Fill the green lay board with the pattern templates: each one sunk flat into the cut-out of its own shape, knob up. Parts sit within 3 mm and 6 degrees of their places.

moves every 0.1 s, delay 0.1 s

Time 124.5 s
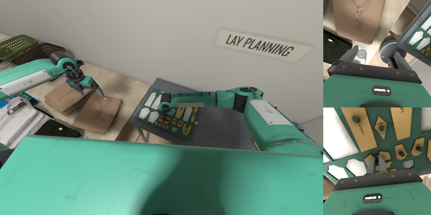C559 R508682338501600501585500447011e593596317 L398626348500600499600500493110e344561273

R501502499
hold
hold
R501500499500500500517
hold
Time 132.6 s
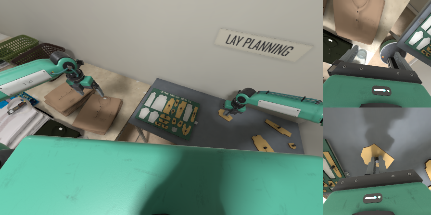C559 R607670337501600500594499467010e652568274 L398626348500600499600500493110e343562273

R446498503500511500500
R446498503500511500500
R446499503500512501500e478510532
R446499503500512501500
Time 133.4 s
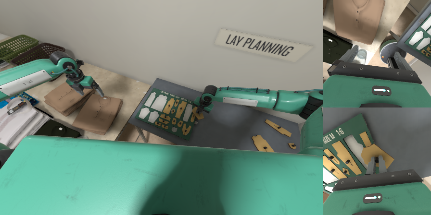C559 R560669341501600500578499437010e631578300 L398626348500600499600500493110e343561273

R447500503500511501500e462513529
R447500503500511500500e460514527
R446500503500511500500e458514525
R446500503500511501500e457514522
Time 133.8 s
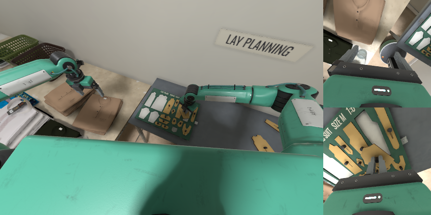C559 R536670342501600500566499425010e614583312 L398626348500600499600500493110e343562273

R447500502501511501500e455513520
R447500502501511500500
R447500503500511500500
R447501503500511501500
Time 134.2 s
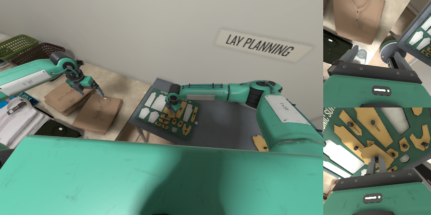C559 R513670344501600500553499415010e595589319 L398626347500600499600500493110e344562273

R448501503501511501500e450511510
R448500503501511500500e448507509
R448500503500511500500e447507506
R448501502500511501500e447507502
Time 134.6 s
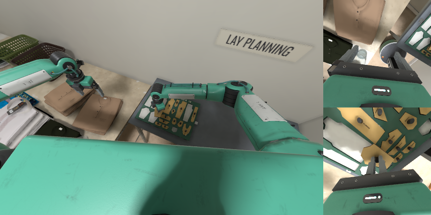C559 R489671346501600500537499407010e573593323 L398626347500600499600500493110e344562273

R453504502501510501500e451507499
R461507502501508501500
R473511501501506500500
R484513500500504500500
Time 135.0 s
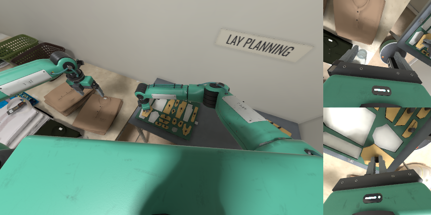C559 R470674348501600500524499403010e555596322 L398626347500600499600500493110e344561273

R493512500
R499509500
hold
hold
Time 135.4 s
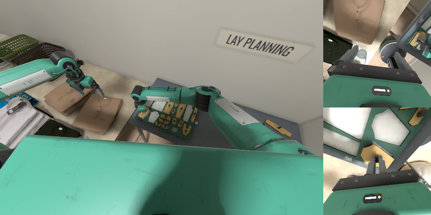C559 R467679348501600499522499402010e552599320 L398626347500600499600500493110e344561273

hold
hold
R501499499
R502499498
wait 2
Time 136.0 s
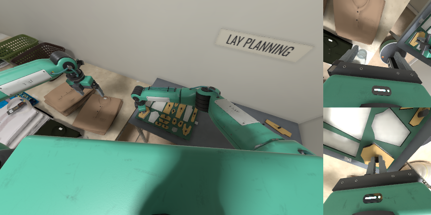C559 R467679348501600499522499402010e552599320 L398626347500600499600500493110e344561273

hold
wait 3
R501501500
R501502501
R501503500
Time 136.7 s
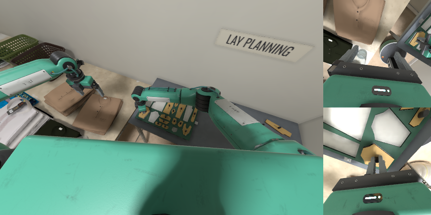C559 R468680348501600499522499402010e552599320 L398626347500600499600500493110e344561273

R501504499
R501504499
R501503499
R501502499
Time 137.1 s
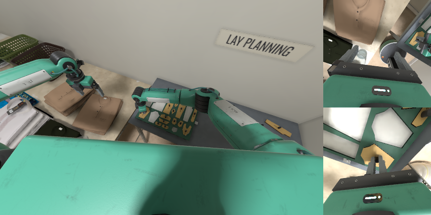C559 R468682348501600499522499402010e551600319 L398626347500600499600500493110e344562273

hold
hold
R501499499500500500518
hold
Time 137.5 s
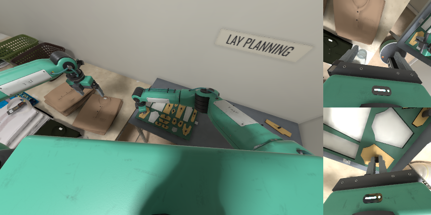C559 R468682348501600499522499402028e551600319 L398626347500600499600500493110e344561273

hold
hold
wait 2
R501491499
R502482498e501490506
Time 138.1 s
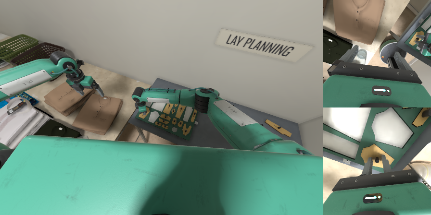C559 R468681348501600499522499402028e552600319 L398626347500600499600500493110e344562273

R507480497
R515484495500498500500
R526489491500496500500
R535493488500495500500
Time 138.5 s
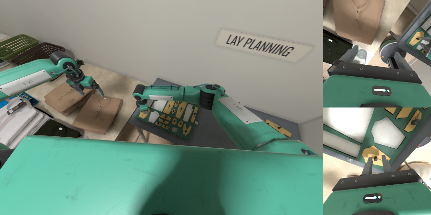C559 R474674346501600500525500403028e560596322 L398626347500600499600500493110e344562273

R543496485500494500500e543496501
R549498484500493500503e547494499
R552498483500492500500e550494496
R552498482500492500500e549494493
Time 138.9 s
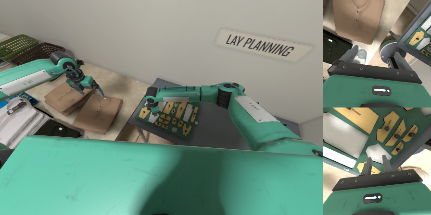C559 R496673339500600500536500407031e581594321 L398626347500600499600500493110e344561273

R552498482499493500500e548493490
R551498483499493500500e546491488
R551498483500492499500
R552498483500492499500
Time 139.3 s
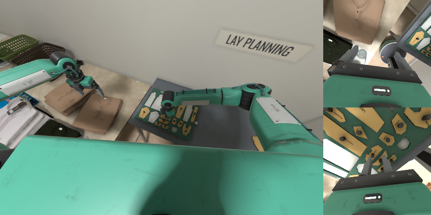C559 R515672332500600500545500411031e602590316 L398626347500600499600500493110e344562273

R552499482500493500500e545489480
R552499482500493500500e544486478
R552498483500492500500e541486476
R551499483499492500503e541486473
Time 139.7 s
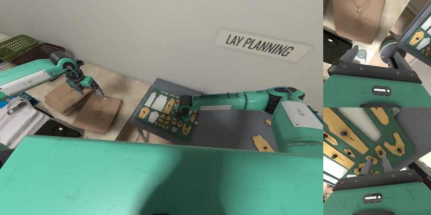C559 R540672324500600500556500417031e622585306 L398626348500600499600500493110e343561273

R552499483499492500500e539486470
R552499483500493499500e538485467
R552499483500493499500e536484465
R551500482500492500500e534484462
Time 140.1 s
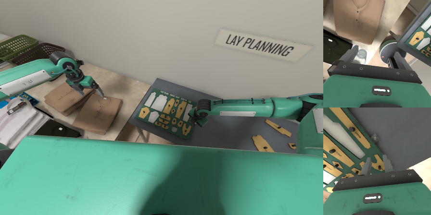C559 R560672318501600500564500423034e639578291 L398626348500600499600500493110e343561273

R552500483500492500500e532483460
R552500483500493500500e529483458
R551500482500493500500e525483458
R551500482500493500500e522483457
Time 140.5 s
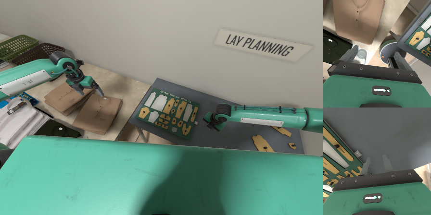C559 R584672310500600500574500432034e652570272 L398626348500600499600500493110e343561273

R552500483500492499500e519483457
R552500483500492499503
R552501483500493500500
R551501483500493500500
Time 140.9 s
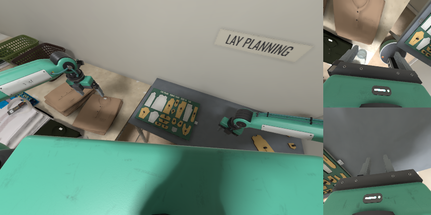C559 R607672303500600500581500441037e660564252 L398626348500600499600500493110e343562273

R551501482500492500500
R551501482500492499500
R551501483500492499500
R551500483500493500500
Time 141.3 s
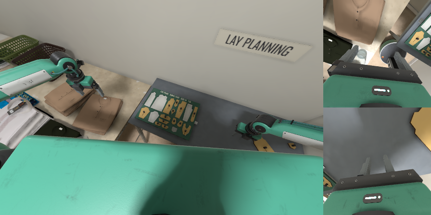C559 R626673296500600500587500450037e662558235 L398626348500600499600500493110e343562274

R551501483500493500500
R551501482500492499500
R551502482500492499500
R549502483500492500503
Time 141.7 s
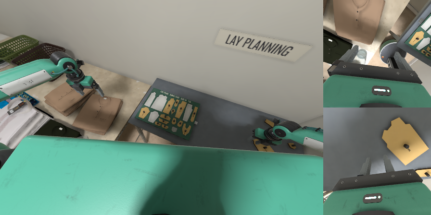C559 R648674289500600500592500460037e662554223 L398626348500600499600500493110e343562274

R544503485500493500500e499497488
R538504487500494499500e499500493
R527505490500496499500e500501498
R517504494500498500500e500501502
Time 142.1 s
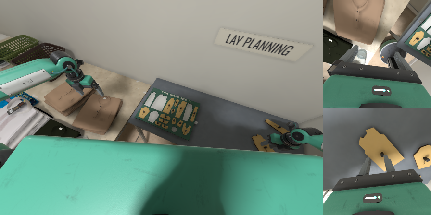C559 R665675283500600500595500468040e661553220 L398625348500600499600500493110e343562274

R507502497500499500500e500501503
Re500501502
hold
R499499499
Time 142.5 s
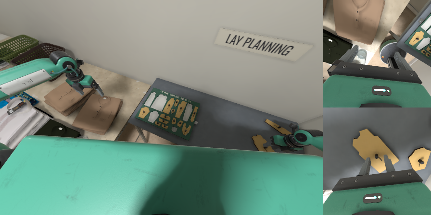C559 R667676283500600500595500469040e661553220 L398625348500600499600500493110e343562274

hold
hold
R499500500
R498500500
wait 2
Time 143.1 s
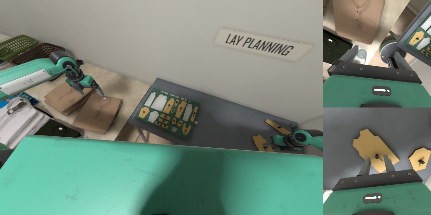C559 R666676283500600500595500469040e661553220 L398625348500600499600500493110e343562274

hold
R499505498
R498510498
R499512498
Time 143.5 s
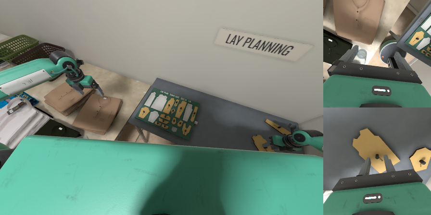C559 R666678283500600500595500469040e662554222 L398625348500600499600500493110e343562274

R500511498
R499508499
R499505500
hold
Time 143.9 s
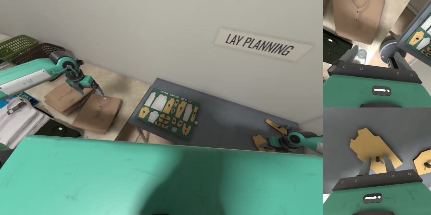C559 R666683283500600500595500469040e662555225 L398625348500600499600500493110e343562274

hold
R500499499500500500460
hold
hold
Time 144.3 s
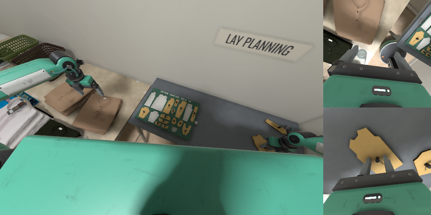C559 R666683283500600500595500469015e662555225 L398625348500600499600500493110e343562274

hold
hold
hold
R499488499
R498478500
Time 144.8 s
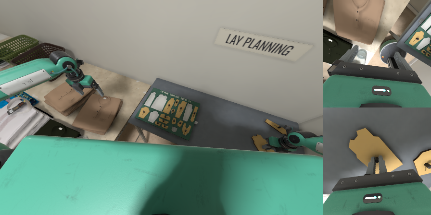C559 R666681282500600500595500469011e662555223 L398625348500600499600500493110e343562273

R493476502
R486479505500501500500
R477484511500503500500
R467488517500504500500
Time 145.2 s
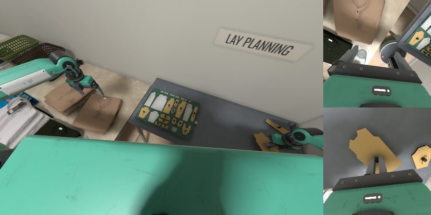C559 R660672286500600500594500467011e661552220 L398625348500600499600500493110e343562274

R459493521500505500500
R453496524500505500500
R451497524500505500500
R450497524501505501500e501510532
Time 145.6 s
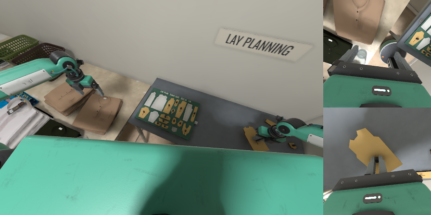C559 R639670297501600500591499459011e662556228 L398626348500600499600500493110e343562274

R450497524501506501500e500509537
R451497525500506500500e498509541
R451497525500505500500e496509543
R451498524500505501500
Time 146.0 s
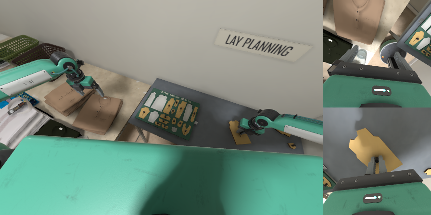C559 R620670307500600500588500453011e661560245 L398626348500600499600500493110e343562274

R451498525500505501500
R451498524500506500500
R450497524501506500500
R451498524501505500500e481511549
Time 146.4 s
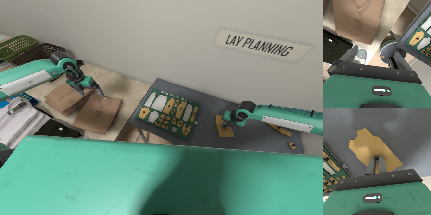C559 R599670318500600500584500445011e656566264 L398626348500600499600500493110e343562273

R451499525500505501500e478509550
R451498525500505501500
R451498524500506500500
R451499524501506500500
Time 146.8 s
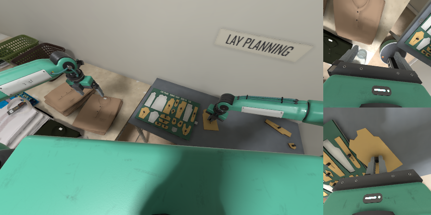C559 R578669329500600500579500439011e646571284 L398626348500600499600500493110e343562273

R451499524501505500500e467512542
R452500523500505500500e465510540
R452499524500505501500e461511538
R451500525501505501500e460511535
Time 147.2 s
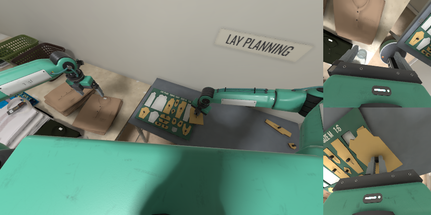C559 R557670340500600500574500432011e631575301 L398626348500600499600500493110e343561273

R452500524501506500500
R452500524500506500500
R453500524500505501500
R452500524501505501500e453508525
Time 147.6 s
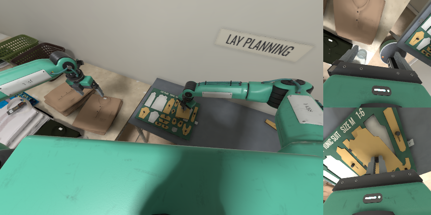C559 R535670351500600500568500426011e613581314 L398626347500600499600500493110e343561273

R452500524501505500500
R453500524501505500500
R452501524501506500500
R453501523501506500500e447507514
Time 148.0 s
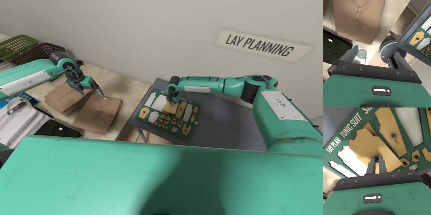C559 R512672364501600500560500420011e592584322 L398626347500600499600500493110e344561273

R458504520500505501500e451506510
R466507518501504501500
R476511512
R486512507501501500500
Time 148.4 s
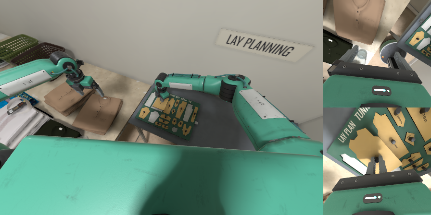C559 R499675370501600500556500417011e574587325 L398626347500600499600500493110e344561273

R494512503
R499509501
R501505499
hold
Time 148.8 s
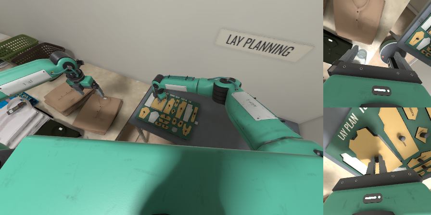C559 R497679372501600501556500417011e570590324 L398626347500600499600500493110e344561273

hold
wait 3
R503498499
hold
hold
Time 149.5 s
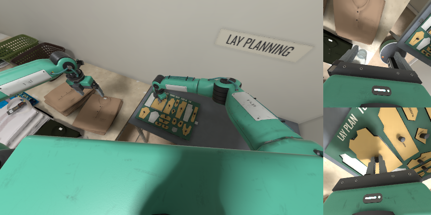C559 R497679372501600501556500417011e570590324 L398626347500600499600500493110e344561273

hold
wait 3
R501500498499501500500
R501502498
R500504499500500500500
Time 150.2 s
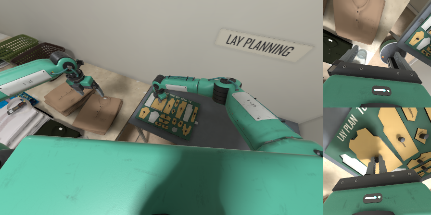C559 R497680371501600500555499417011e570591324 L398626347500600499600500493110e344561273

R500504499
R501504499
R502503499
R501501499
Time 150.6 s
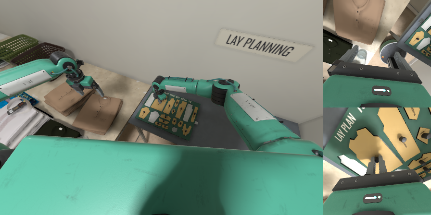C559 R497682371501600500556500417011e569592324 L398626347500600499600500493110e344561273

hold
hold
R501499499500500500517
hold
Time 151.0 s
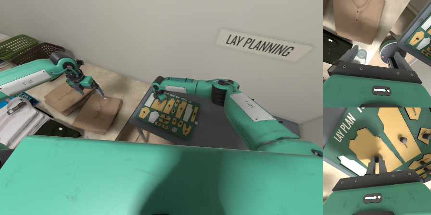C559 R497682371501600500556500417021e569592324 L398626347500600499600500493110e344561273

hold
hold
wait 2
R501490499
R502482498
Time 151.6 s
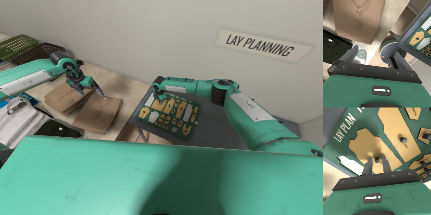C559 R497680371501600500556500417028e569591324 L398626347500600499600500493110e344561273

R507481495500499500500e510488504
R512484490500498500500
R521489484500497500500
R529493477500495500500
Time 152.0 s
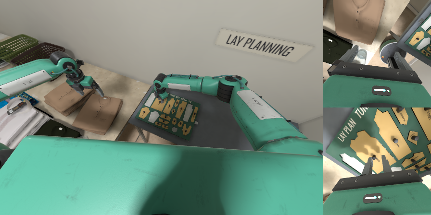C559 R504674366501600500559500419028e578587325 L398626347500600499600500493110e344561273

R537496472500494500500
R542497469500493500503e545493490
R544498467499493500500e545491488
R544498467499493500500e544492485
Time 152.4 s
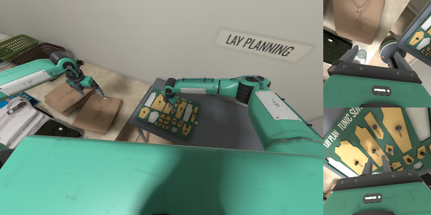C559 R519673355501600501566500425031e598584320 L398626347500600499600500493110e344561273

R543498467500493500500e543493482
R543498467500493500500e542493480
R544498467499493500500e541492478
R544499467499493500500e539491476
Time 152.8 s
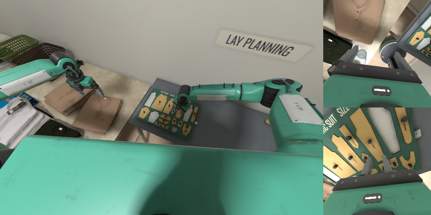C559 R538672341500600500573500432031e617580311 L398626347500600499600500493110e343561273

R544499468500492500500
R544499467500492500500
R544499467500493500500
R544499467499493499503e534488467
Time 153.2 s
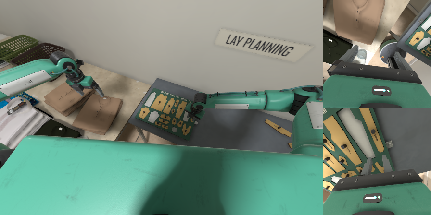C559 R556672327500600501581501441031e634576297 L398626348500600499600500493110e343561273

R544499467499493499500e532487465
R543499467500493500500e531486462
R543500467500493500500
R544499467500493500500
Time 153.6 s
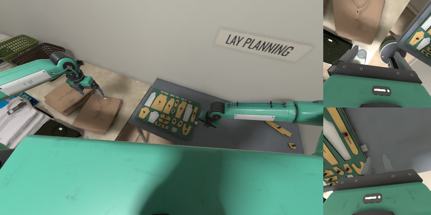C559 R575672313500600501587500450034e648570280 L398626348500600499600500493110e343562273

R544499467500493500500
R544500467499493499500
R544500467499493499500
R543501467500493500500
